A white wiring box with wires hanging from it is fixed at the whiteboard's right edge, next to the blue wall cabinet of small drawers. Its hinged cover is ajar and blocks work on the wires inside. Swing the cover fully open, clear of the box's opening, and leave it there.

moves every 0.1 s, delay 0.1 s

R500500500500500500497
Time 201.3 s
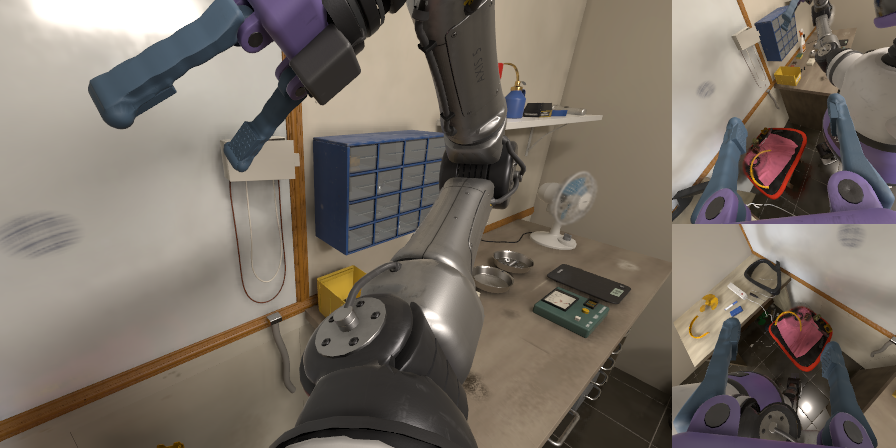C522 R473507309422562497529540587100e554524359 L427506222537534586592499461100e410559140

R502500508
R505499520501500499492
R508499534502500498500
R510500544503500498495
R510500548504500498500e481527514
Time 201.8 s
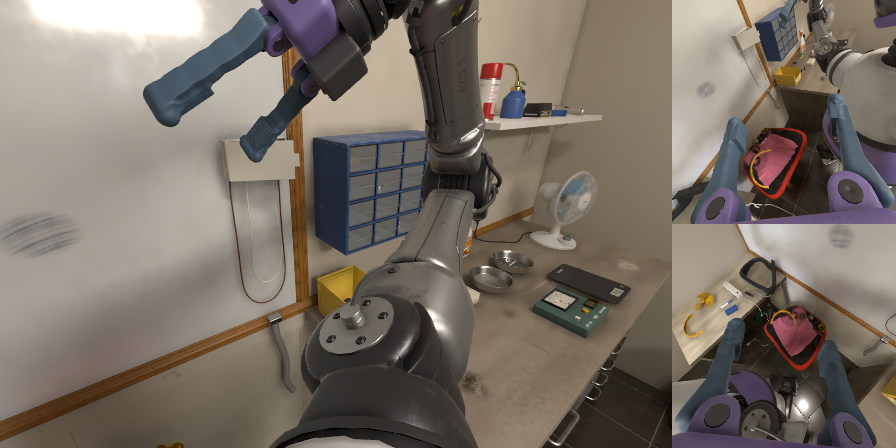C522 R475506317423563498530539587092e549530364 L427506222537534586592499461100e410559140

R510500549504501498494e502522502
R512499550504501498500e522516491
R512500550504501498494e535511483
R512501551504501498500e539505478
R511501551504500498494e537499476
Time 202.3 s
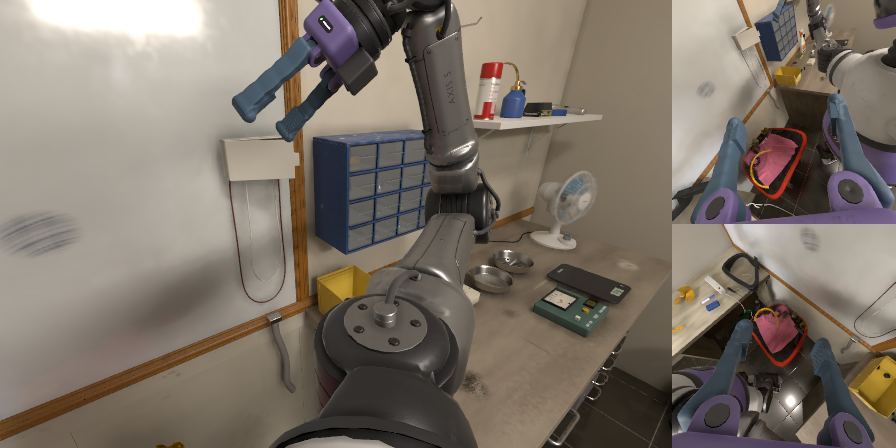C522 R482506347425566502530532590075e551541364 L426505222537534586592499461100e410559140

R510501551505500499500e532493476
R510500551505501499493e527488477
R510501552505501499500e516488485
R509501552506500500491e503496497
R507502551506500500500
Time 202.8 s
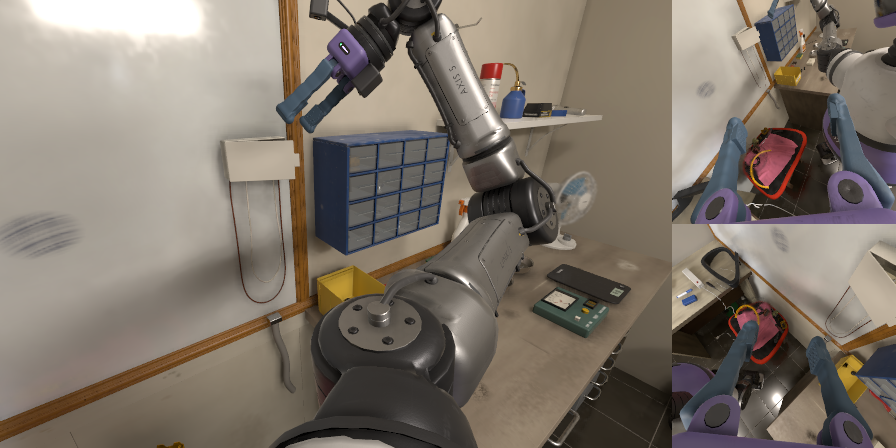C522 R487507372427568506530525592062e566538354 L427506222537534586592499461100e410559140

R506503551506500500491
R506504551507499501500
R505505551507499501496
R503505552507499502500
R501507552508499503500
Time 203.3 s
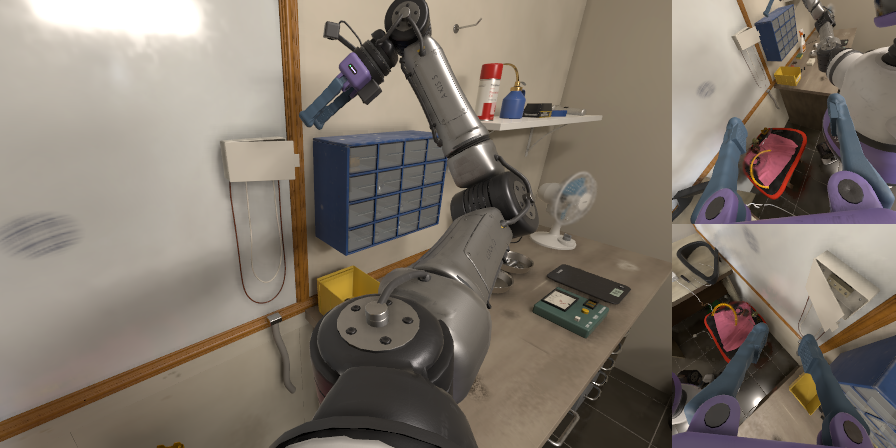C522 R490509402425565512527515595040e561538357 L426506222537534586592499461100e410559140

R499508547509499503500
R497508540509499504500
R496507530508499504500
R496506521507500504500
R497504512
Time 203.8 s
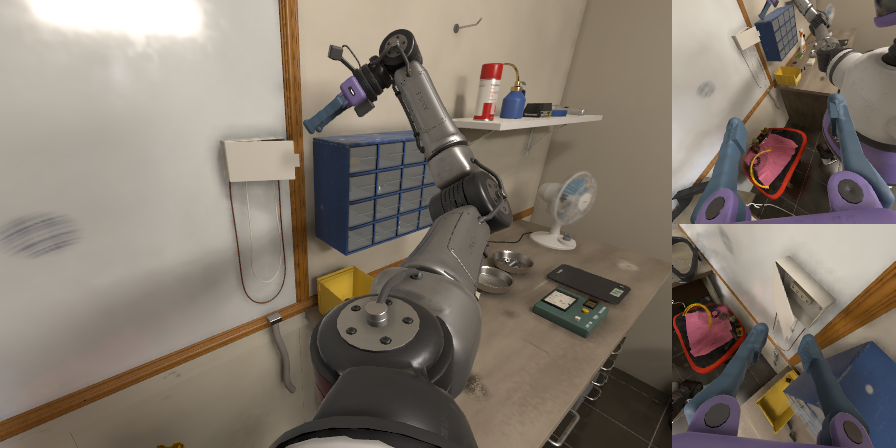C522 R489513422421559517524504597040e554539362 L426506222537534586592499461100e410559140

R498501505502500501500
R499500502
hold
hold
R499501501
R491506505500499500500
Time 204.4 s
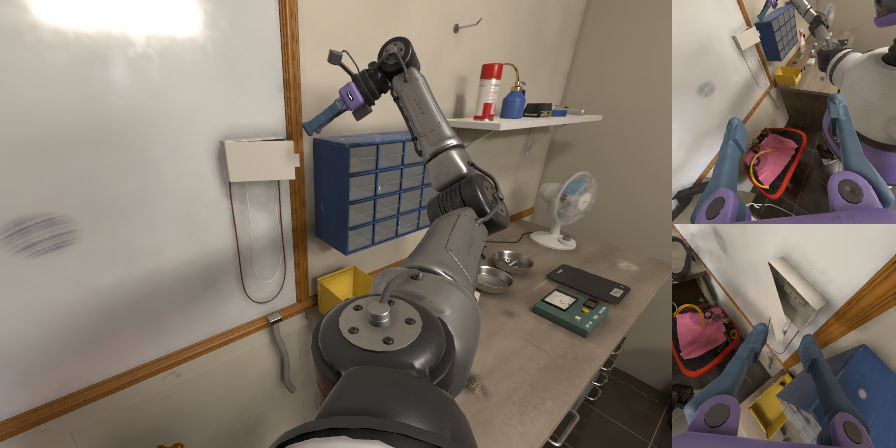C522 R488514426420556519524500597040e553540363 L427506222537534586592499461100e410559140

R481512510500498500500
R473518508
R469521503
R470520499e496510503
R473518498
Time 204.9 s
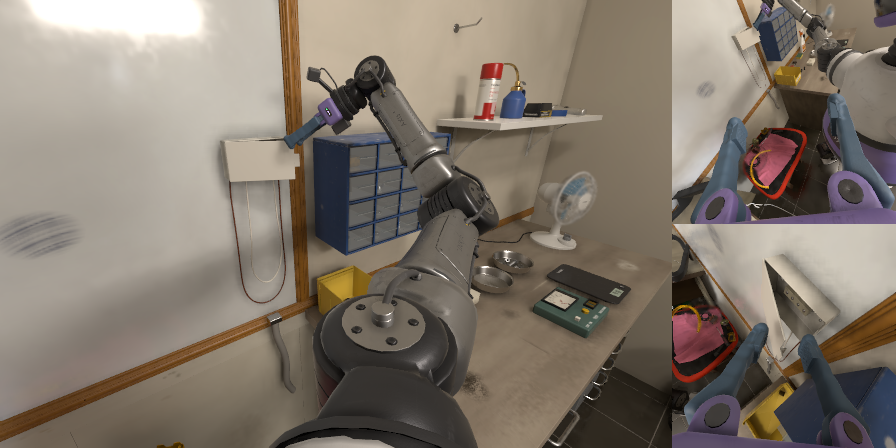C522 R476522429419556518522500598040e550542365 L427506222537534586592499461100e410559140

R480514496500501500500
R489509492500503500500
R496504486500507500500
R499501480500511499500
R498500473500514499500
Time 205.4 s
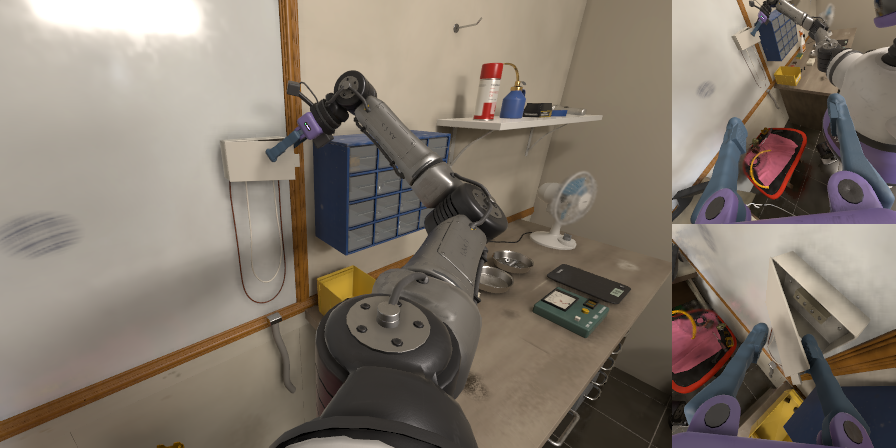C522 R468528425420556523527500596040e553544363 L426506222537534586592499461100e410559140

R495500468499516499500
R491500466499517499500
R487500467499518499500e507487493
R482500470499518499500e496485501
R477501474499518499500e485484509
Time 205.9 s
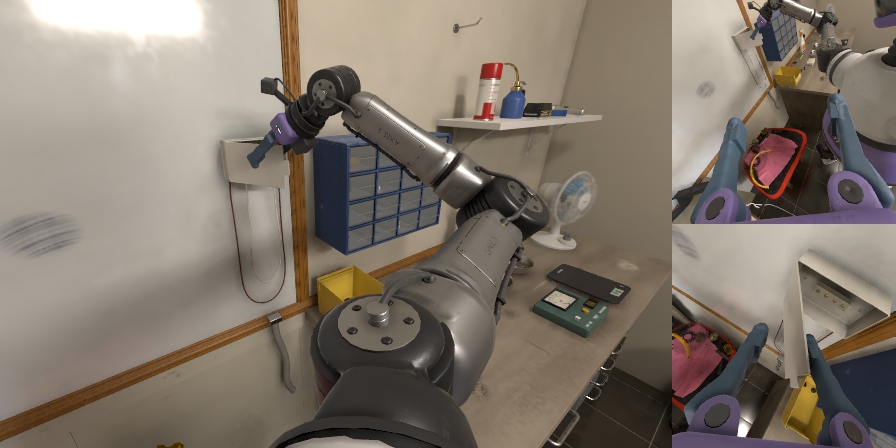C522 R463528407434558548559500581040e563539356 L426505222537534586592499461100e410559140

R474501478498518499500
R473500482498518499500
R474500487499516500500
R477501491499514500500
R482500494499511500500
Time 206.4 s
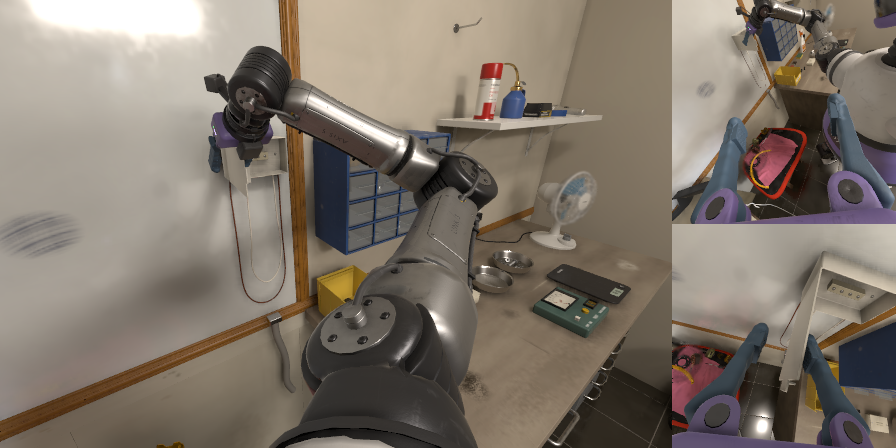C522 R450528397454560565581500558040e548532365 L427506222537534586592499461100e410559140

R487501497499508500500
R492501499500505500500
R495500499500503500500
hold
R499500500
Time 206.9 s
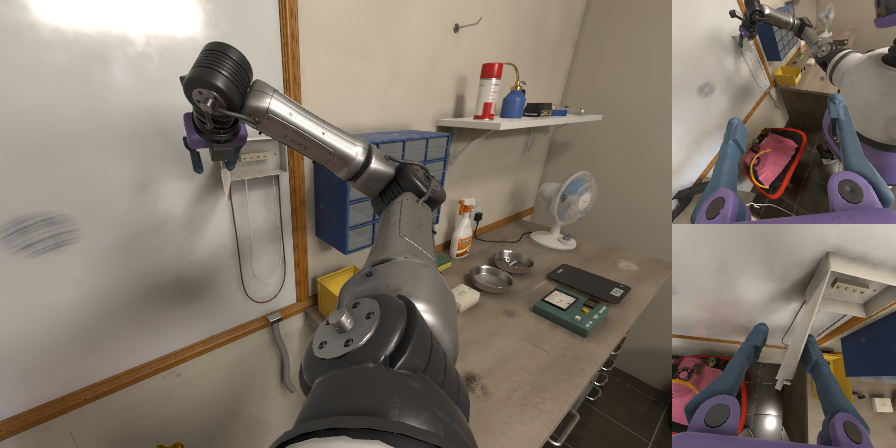C522 R444528395462561569588500548040e532536372 L427505222537534586592499461100e410559140

hold
R499500500500500500500
hold
hold
R504496496500500500520
R509491491501500500540
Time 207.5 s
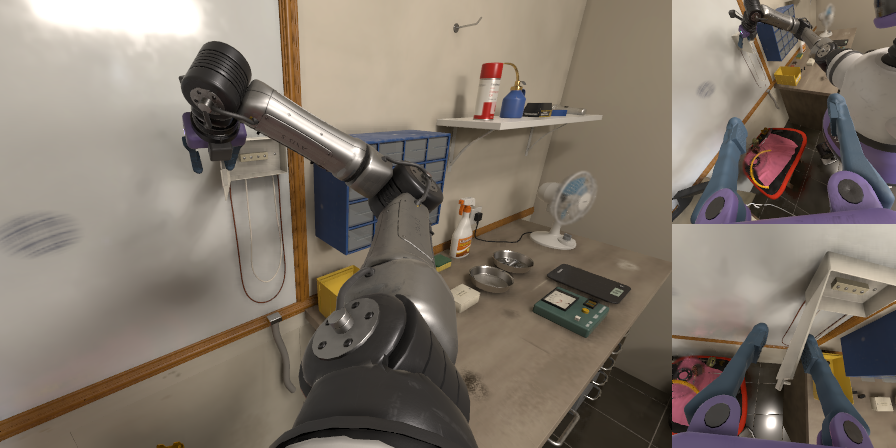C522 R444528395462561569588500548040e531537372 L426505222537534586592499461100e410559140

R515483483501500500540e505494498
R519477476500500500540e508485496
R519476473500500500525e515474491
R517476474501500501500e522466485
R512481479e521469484
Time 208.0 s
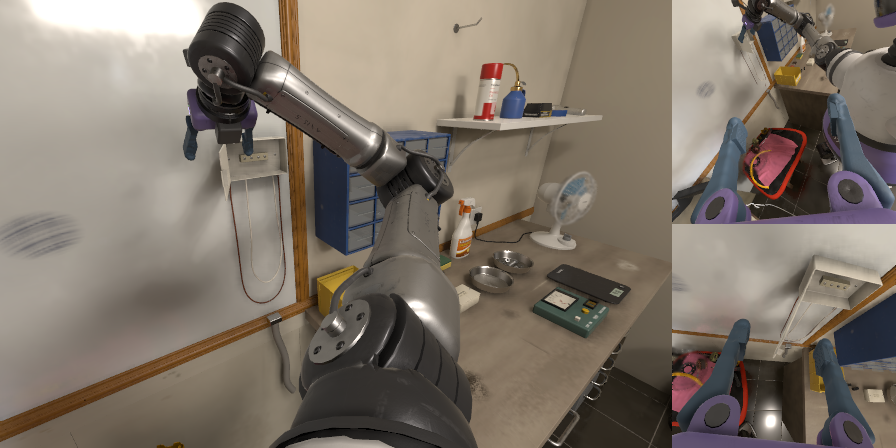C522 R452518385462560570588500548086e535530370 L427506222537534586592499461100e410559140

R507488486e517476486
R503495494e509486491
hold
hold
hold
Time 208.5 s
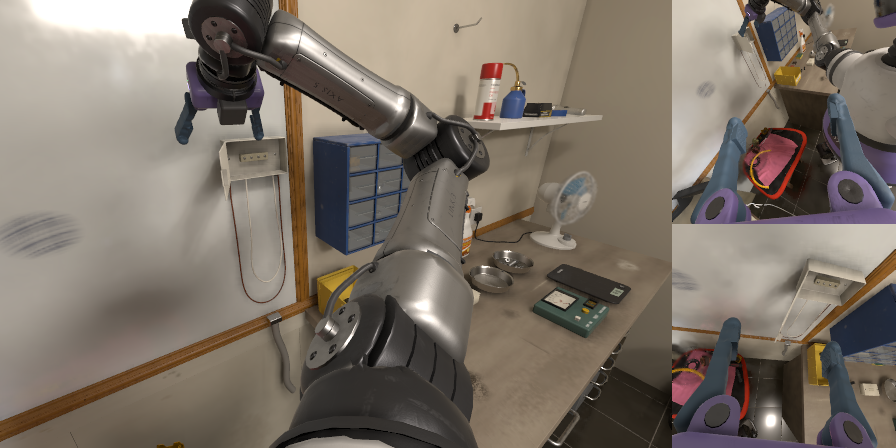C522 R456512378462559571588500548099e542519364 L426506222537534586592499461100e410559140

hold
hold
hold
hold
hold
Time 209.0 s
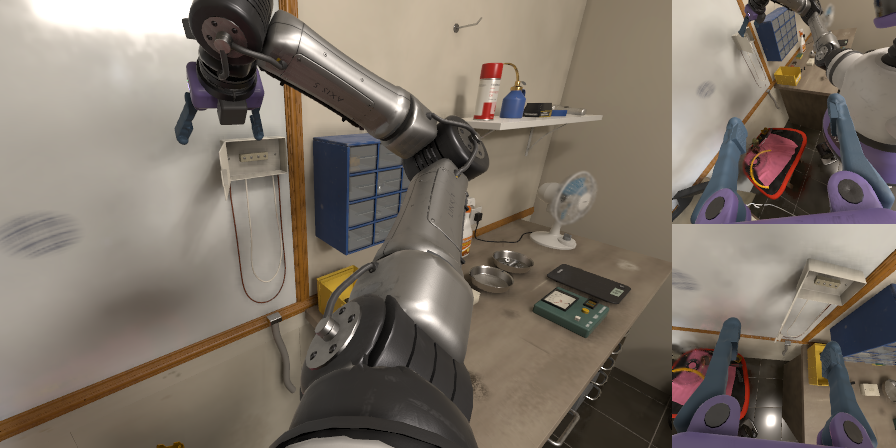C522 R456512378461560570588500548099e542519364 L427506222537534586592499461100e410559140

hold
hold
hold
hold
hold
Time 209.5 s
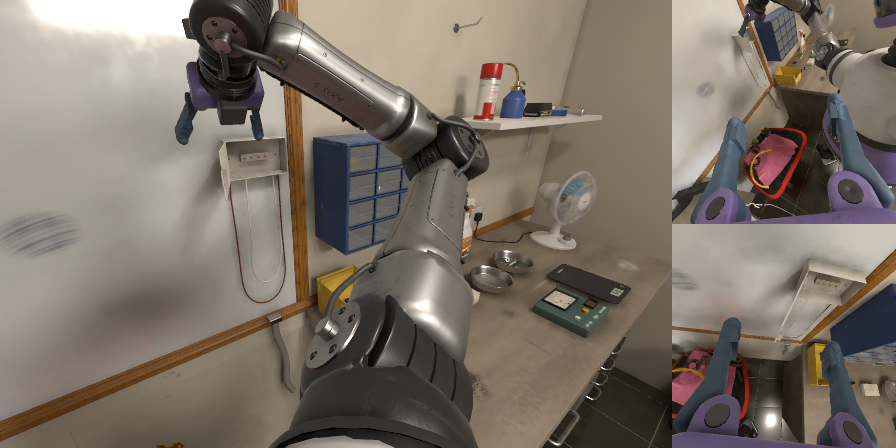C522 R456512378461560570588500548099e542519364 L427506222537534586592499461100e410559140

done
